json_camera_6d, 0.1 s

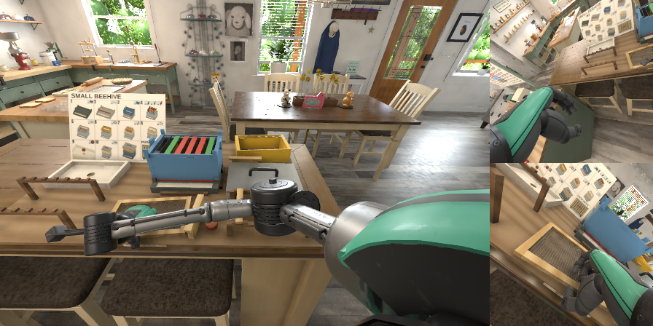R -296 204 561, -4 75 66, -9 -67 74, 15, tips 17 26 106, 18 68 108, 6 44 74, -10 40 66, -22 39 60. L -527 131 46, -2 83 55, 59 46 -67, 25, tips 15 -26 125, 24 -67 126, 7 -67 126, -10 -40 66, -21 -39 59. Base. Head -36 32. Camera 1418, 2 -83 -56
{"right": {"position": [-0.296, 0.204, 0.561], "rotation": [-0.995, 0.029, -0.095, -0.090, -0.665, 0.741], "gripper": 0.015, "thumb": [0.017, 0.026, 0.106], "index": [0.018, 0.068, 0.108], "middle": [0.006, 0.044, 0.074], "ring": [-0.010, 0.040, 0.066], "little": [-0.022, 0.039, 0.060]}, "left": {"position": [-0.527, 0.131, 0.046], "rotation": [0.807, -0.315, 0.500, 0.590, 0.457, -0.665], "gripper": 0.025, "thumb": [0.015, -0.026, 0.125], "index": [0.024, -0.067, 0.126], "middle": [0.007, -0.067, 0.126], "ring": [-0.010, -0.040, 0.066], "little": [-0.021, -0.039, 0.059]}, "base": [0.000, 0.000, 0.000], "head": [-0.621, 0.558]}

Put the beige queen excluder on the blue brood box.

{"right": {"position": [-0.295, 0.213, 0.568], "rotation": [-0.995, 0.024, -0.098, -0.090, -0.666, 0.741], "gripper": 0.015, "thumb": [0.017, 0.026, 0.106], "index": [0.018, 0.068, 0.108], "middle": [0.006, 0.044, 0.074], "ring": [-0.011, 0.040, 0.066], "little": [-0.022, 0.039, 0.060]}, "left": {"position": [-0.526, 0.131, 0.046], "rotation": [0.807, -0.314, 0.500, 0.590, 0.457, -0.665], "gripper": 0.025, "thumb": [0.015, -0.027, 0.125], "index": [0.024, -0.067, 0.126], "middle": [0.007, -0.067, 0.126], "ring": [-0.010, -0.040, 0.065], "little": [-0.021, -0.039, 0.059]}, "base": [0.000, 0.000, 0.000], "head": [-0.620, 0.558]}
